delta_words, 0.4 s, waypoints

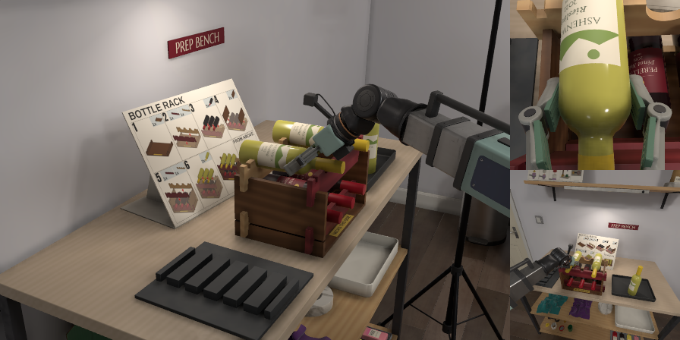R 93 461 1160, -64 69 34, 47 0 88, 59. Camera 642, 0 38 93, 100 0 0

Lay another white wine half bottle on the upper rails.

R down 3 tipright 1 close 10
